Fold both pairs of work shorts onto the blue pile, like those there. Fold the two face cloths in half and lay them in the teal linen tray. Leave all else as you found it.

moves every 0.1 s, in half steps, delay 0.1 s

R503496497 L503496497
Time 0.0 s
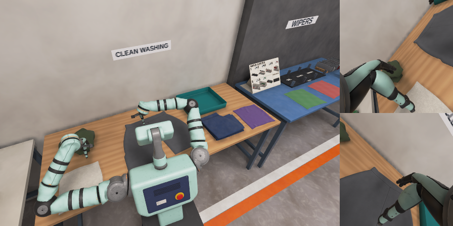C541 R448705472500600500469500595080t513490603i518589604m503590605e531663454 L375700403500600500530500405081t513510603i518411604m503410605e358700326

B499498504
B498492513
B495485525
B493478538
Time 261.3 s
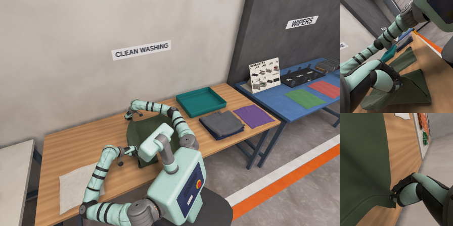C541 R414741514499588547409518463000t513535603i518547605m504545604e507704488 L442730416524596513435526429000t513464603i518453605m504453604e393727336

R526470510496500511500 L541454518496500508500
R527472511496500511500 L541456518496498508500
R531474513496502511500 L542456520496498508500
R531472513497502513500 L543456521496498508500
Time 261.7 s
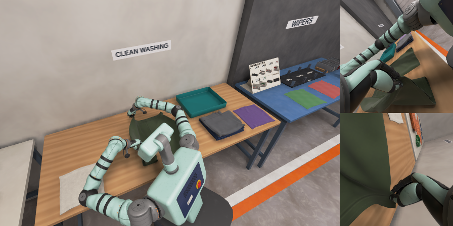C541 R419736517493589544408511463000t513535603i518547605m504545604e513704490 L450722420519598510434520428000t513464603i518453605m504453604e394718344

R531472513497500513500 L543458521496498508500e519454549
R533472515496500511500 L544458518496498508500e522454546
R533474515496500511500 L544458518496496508500e526450544
R531472513497500513500 L545458520496496508500e530446540
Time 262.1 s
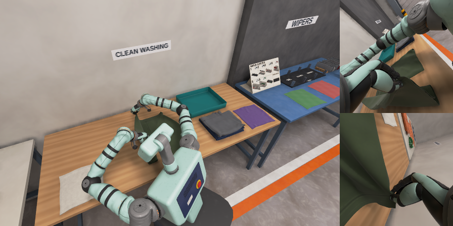C541 R426731521485589542407501464000t513535603i518547605m504545604e522703491 L459713425512599506434512426000t513464603i518453605m504453604e398705355

R533474512497500513500 L545458520496498508500e535446539
R534472513496500511500 L545456520496498508500t501487495i499510496m500503499
R533474515495502512500 L544460518496498508500t502484493i499512495m500504498
R531474513496502514500 L544460518498498507500t502481491i498514494m500506498
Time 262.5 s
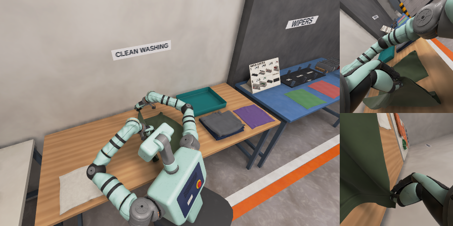C541 R433726524476589539407491464000t513535603i518547605m504545604e531701491 L469704430505600502435505424000t513464603i518454605m504453604e406692364

R530476511498500510500 L541460518498498507500t502483492i498513494m500505498
R518482506499500506500 L526474510t502487495i499510496m500503499
R506490501500500503500 Lt502489496
hold
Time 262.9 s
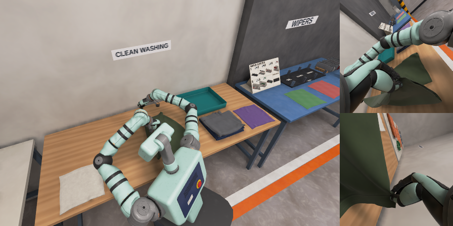C541 R438721527469588538408483465000t513535603i518547605m504545604e537700490 L477697435500600499436500423000t513464603i518454605m503454604e414682370

Lt502488495
hold
hold
L502496496
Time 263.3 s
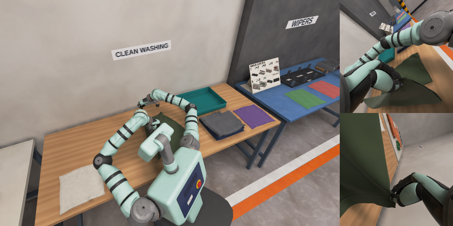C541 R438722527470588537408483465000t513535603i518547605m504545604e537700490 L476697435501600500436500423000t513464604i519454605m503454605e414683370

R502496496 L501496494
hold
hold
hold
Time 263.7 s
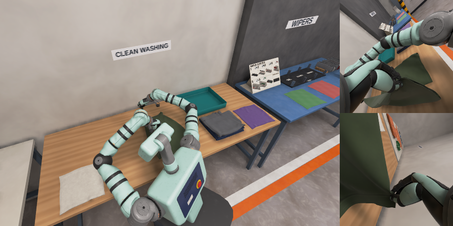C541 R438722527470588537408483465000t513535603i518547605m504545604e537700490 L476697434501600500436500423000t513464604i519454605m503454605e414682370

R502496496
hold
hold
hold
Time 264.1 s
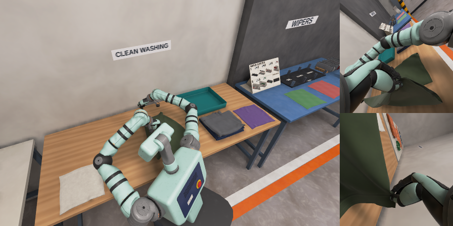C541 R438722527470588537408483465000t513535603i518547605m504545604e537700490 L476697434501600500436500423000t513464604i519454605m503454605e414682370

hold
hold
hold
hold
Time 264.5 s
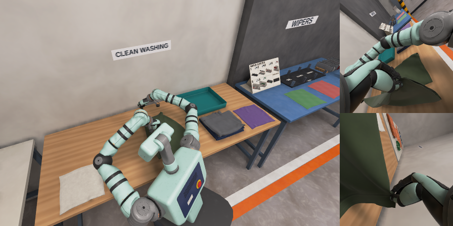C541 R438722527470588537408483465000t513535603i518547605m504545604e537700490 L476697434501600500436500423000t513464604i519454605m503454605e414682370

hold
hold
hold
hold
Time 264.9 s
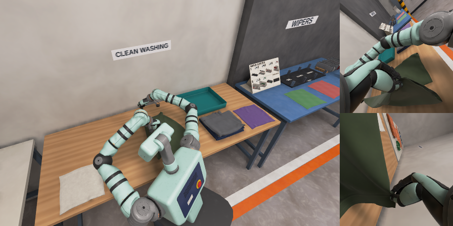C541 R438722527470588537408483465000t513535603i518547605m504545604e537700490 L476697434501600500436500423000t513464604i519454605m503454605e414682370

hold
hold
hold
L499496496
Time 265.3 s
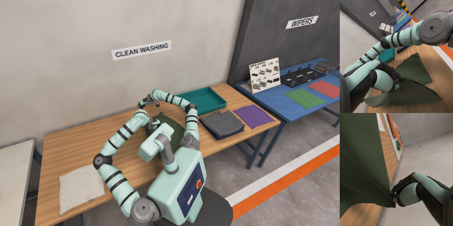C541 R438722527470588537408483465000t513535603i518547605m504545604e537700490 L476697434501600500436500423000t513464604i519454605m503454605e414682370

R499496496 B500499500
R496496495 L498496494 B499498500
R496496495 L496498495 B498498501
R495494494 L495498494 B498497500
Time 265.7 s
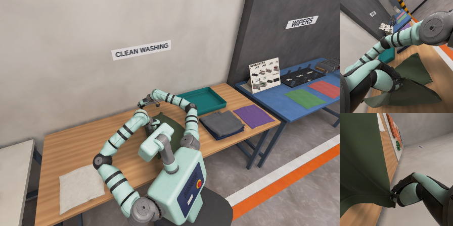C541 R438722527470588537408483465000t513535603i518547605m504545604e537700491 L476697434501600500436500423000t513464604i519454605m503454605e414682370

R492494491 L492496491 B498496500
R491496492 L491496492 B497495500
R491496492 L491496492 B497495500
R490494490500500500500 L490496490 B497494500
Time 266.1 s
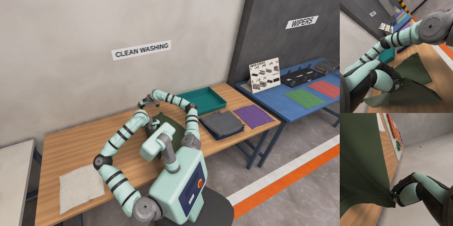C541 R438722527470588537408483465000t513535603i518547605m504545604e537700492 L476697434501600500436500423000t513464604i519454605m503454605e414683369

R487496490 L487496490 B496493500
R487498490 L487496490 B496493500
R485496489 L485496489 B496492500
R484494487 L481496487 B495491500
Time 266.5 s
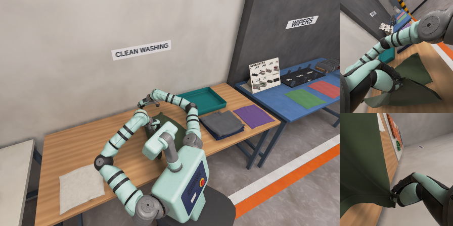C541 R438722527470588537408483465000t513535603i518547605m504545604e538701493 L476697434501600500436500423000t513464604i519454605m503454605e415683369

R483496488 L481498487 B494491500
R481496487 L483498486 B494490500
R480494485 L480496485 B494490500
R479496487 L479496487 B494489500
